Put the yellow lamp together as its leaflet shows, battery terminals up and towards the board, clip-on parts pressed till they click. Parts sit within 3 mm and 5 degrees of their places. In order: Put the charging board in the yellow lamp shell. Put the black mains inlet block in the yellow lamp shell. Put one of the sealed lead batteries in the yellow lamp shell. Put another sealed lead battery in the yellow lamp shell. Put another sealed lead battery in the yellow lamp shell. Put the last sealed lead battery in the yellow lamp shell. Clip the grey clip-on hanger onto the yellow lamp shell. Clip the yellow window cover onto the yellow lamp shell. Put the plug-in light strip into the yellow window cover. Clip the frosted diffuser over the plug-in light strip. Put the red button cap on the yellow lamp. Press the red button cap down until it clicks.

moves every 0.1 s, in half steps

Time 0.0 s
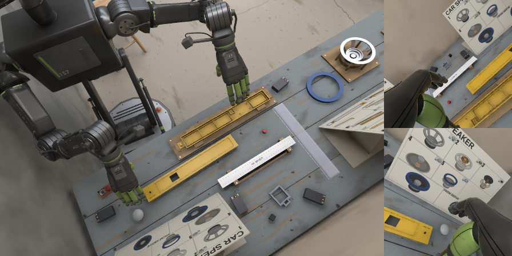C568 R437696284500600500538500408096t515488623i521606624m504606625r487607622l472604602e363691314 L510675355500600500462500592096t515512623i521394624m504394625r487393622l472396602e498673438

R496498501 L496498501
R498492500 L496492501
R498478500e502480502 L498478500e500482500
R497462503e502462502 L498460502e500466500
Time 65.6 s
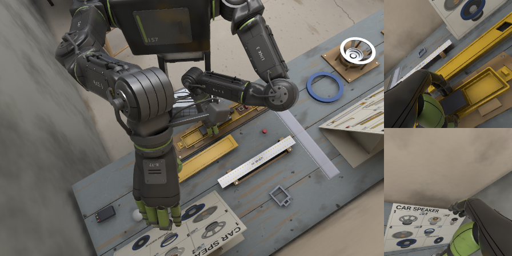C568 R480621267500600500501500400096t515488623i521606624m504606625r487607622l472604602e427606338 L493727343499600498448501585043t515482624i524425626m506424625r490460561l478460555e548661340

L498490500r500500502l501502503
L498482502r500500502l501501503
L498470502r500500502e503482495
L497464503r500500502e499480494
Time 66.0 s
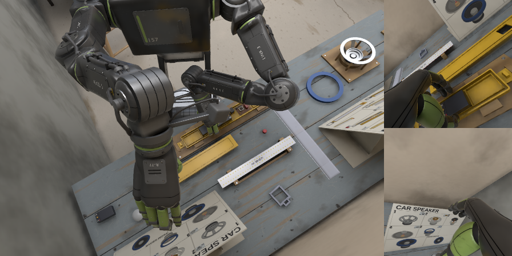C568 R480621267500600500501500400096t515488623i521606624m504606625r487607622l472604602e427606338 L493724343499600498448501585042t515482624i524425626m506425625r490460564l479461558e548659339

L496472501r500500502l500500501e499484496
Le502492498
hold
hold
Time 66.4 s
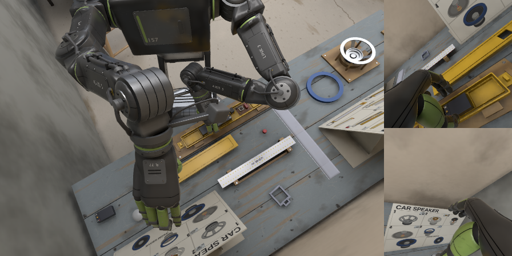C568 R480621267500600500501500400096t515488623i521606624m504606625r487607622l472604602e427607338 L493721343499600498448501586042t515482624i524425626m506425625r490460566l479461559e548657339

hold
Rr500499500
Ri501500500m501500500r500482501l500495503
Ri502500500r501452490l503467506
Ri502500500m502500500r502438461l507440489
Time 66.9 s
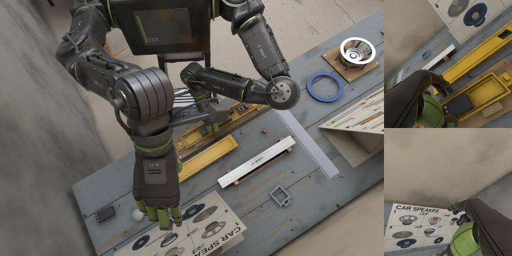C568 R480621267500600500501500400096t515488623i523605624m505606625r488569617l474581609e427606338 L493721343499600498448501586042t515482624i524425626m506425625r490460566l479461559e548657339

Rr502458450l507444459
Rr501485463l502473455 L498498502
Rr501499482l501496474
hold
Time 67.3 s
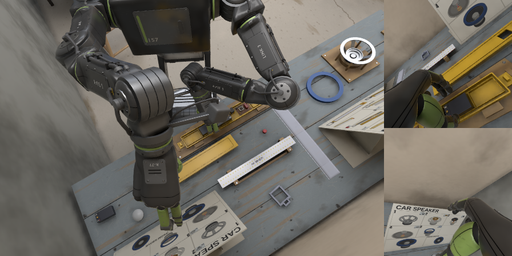C568 R480621267500600500501500400096t515488623i523606624m506606625r490540569l478539564e427606338 L493721343499600498448501586042t515482624i524425626m506425625r490460566l479461559e548657339

R495500503t500504501i500494501m500495500r500500495l501500496
R482508502500498500500t500512501i500485501m500488500 L501488496
R463522500500494500500t500512501i501486501m500488500r500500499e442514480 L506478488
R442540499500490500500t500513500i501489500m500488500l500500499e414528473 L508470482
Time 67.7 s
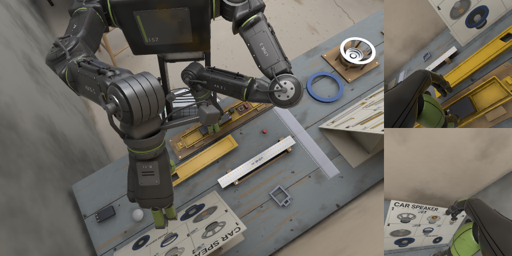C568 R475625267500600500504500400078t515500624i524591626m506594625r490540566l479539560e421608336 L494718341499600498448501586042t515482624i524425626m506425625r490460566l479461559e549655339

R430554498500490500500t500512500i500489500m500488500 L511466475e523452501
R425562497500488498500t500513500i500489500m500488500 L515460468e527434502
R423568497500488498500t500502500i500501500m500496500 L522456462502498500500e533436511
R424572499500486500500t500511499i500496499m500496499r500500499l500500499 L525456457e541450519
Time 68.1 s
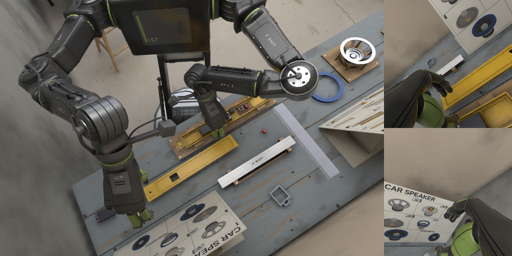C568 R459639265500600499513499401057t515511624i524583626m506583625r490540566l479539560e399619332 L498710333499600499448501585042t515482624i524425626m506425625r490460566l479461559e555643340

R428574498500486500500t500502500i500496500m500496500r499500500 L526458453e544458523
R428576498500488500500t500504500i500495500m500495500r500500501 L529460448e541460526
R430574498500488500500t501513498i499494499m500493499r500500499 L531464446
R430578498502488500500t500501500i500499500m500499500r501500500 L533470445
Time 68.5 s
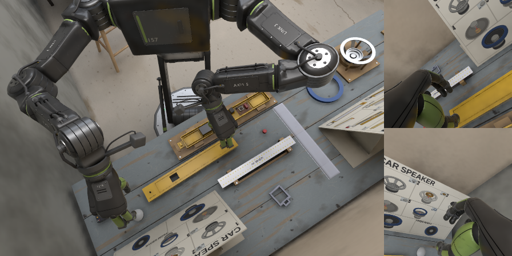C568 R444656264500600499523499403039t516522623i523575625m506576624r490540566l478539559e382631333 L504702321499600499448500585042t515482624i524425626m506425625r490460566l479461559e564635345

R429578496502488500500i500501500 L533472445502500500500
R432578497500488500500r500500501 L529478446
R432580497500488500500 L528484451
R432580497500488498500 L525490457500500498500
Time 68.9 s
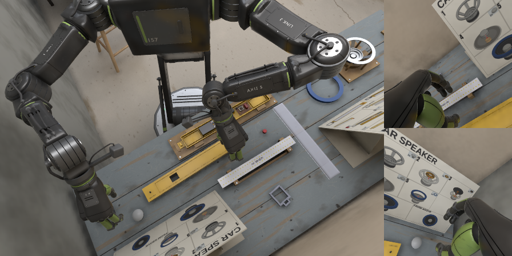C568 R429674263500600499531499405046t515516624i524577625m506578625r490540566l478539559e369642339 L510698310500600500448500585042t515482624i524425626m506425625r490460566l479461559e569632350

R434580497500488498500 L521494465
R434580497498488500500e464538529 L517498474
R434580499498490500500e467532528 L512500481
R436582498500490500500e473532527 L508500490
